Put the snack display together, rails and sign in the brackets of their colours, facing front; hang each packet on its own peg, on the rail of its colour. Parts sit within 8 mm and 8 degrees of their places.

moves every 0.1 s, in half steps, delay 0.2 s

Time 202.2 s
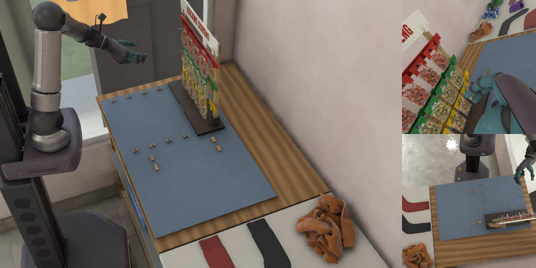C546 R444792652573544553552516416065t515507624i524587625m507587625r490540566l478539559e385710582

hold
hold
hold
hold
hold
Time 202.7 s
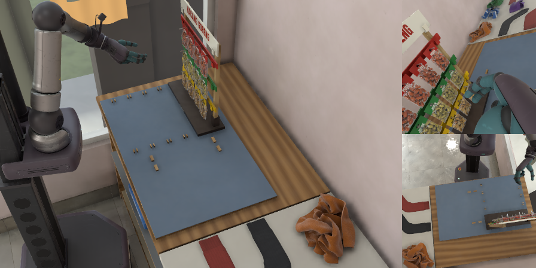C546 R444792652573544553552516416065t515507624i524587625m507587625r490540566l478539559e385710582

hold
hold
hold
hold
hold
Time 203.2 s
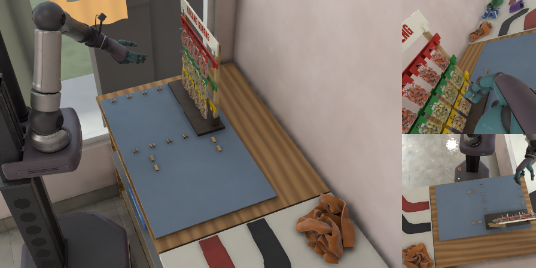C546 R444792652573544553552516416065t515507624i524587625m507587625r490540566l478539559e385710582

hold
hold
hold
hold
hold
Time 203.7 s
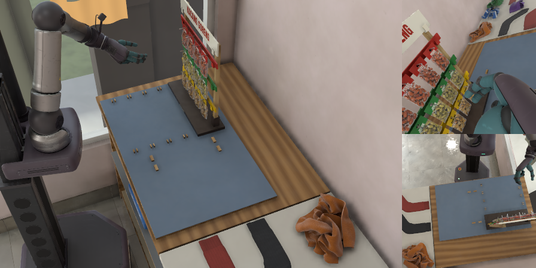C546 R444792652573544553552516416065t515507624i524587625m507587625r490540566l478539559e385710582

hold
hold
hold
hold
hold
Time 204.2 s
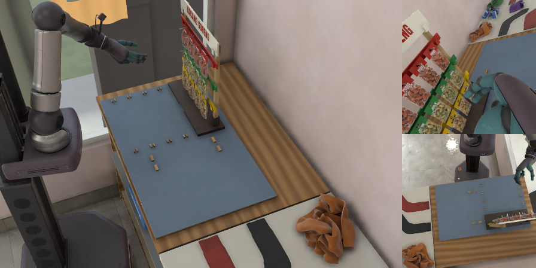C546 R444792652573544553552516416065t515507624i524587625m507587625r490540566l478539559e385710582

hold
hold
hold
hold
hold
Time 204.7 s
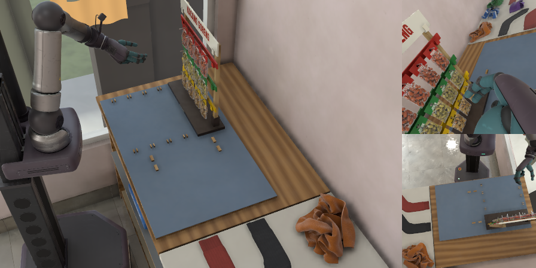C546 R444792652573544553552516416065t515507624i524587625m507587625r490540566l478539559e385710582

hold
hold
hold
hold
hold
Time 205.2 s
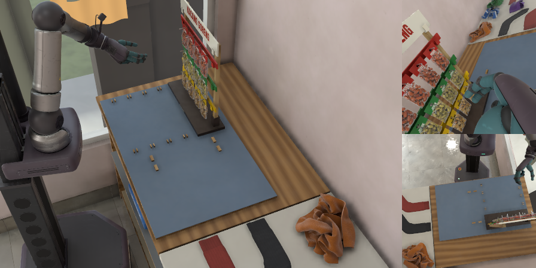C546 R444792652573544553552516416065t515507624i524587625m507587625r490540566l478539559e385710582

done
